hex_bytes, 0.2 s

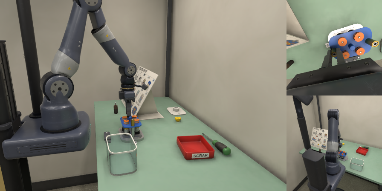R -76 360 972, 0 100 1, 24 1 -97, 17. Base. Camera 1276, 0 27 96, 100 0 0

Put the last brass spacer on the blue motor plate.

800800800800800800B5E800800800
